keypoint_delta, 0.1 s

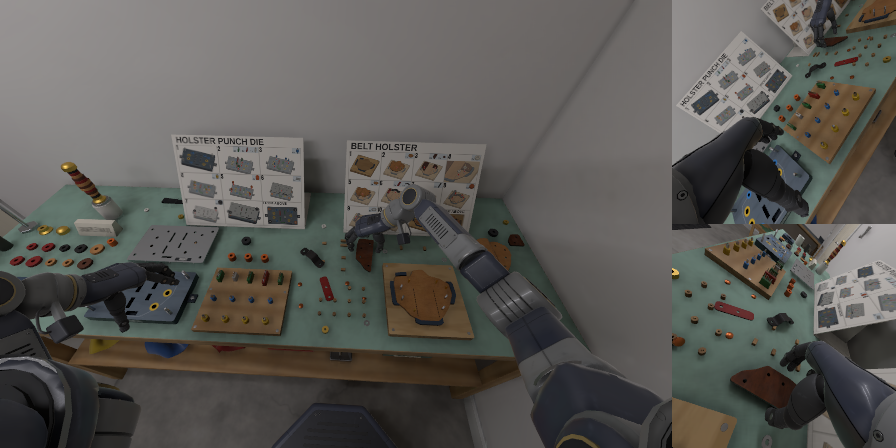R 91 634 468, 0 100 0, -98 0 17, 66, tips 15 6 124, 24 87 126, 6 87 125, -10 40 66, -22 39 60. L -400 514 235, 0 100 0, -46 0 -89, 96, tips 15 12 123, 21 -106 124, 4 -106 125, -13 -107 122, -28 -104 102. Base. Head 3 48. Camera 666, 0 74 67, 100 0 0

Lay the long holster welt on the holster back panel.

R500512499496499503505499502t500500500i500500500m500500500r500500500l500500500 L500500500 B500500500 E501500
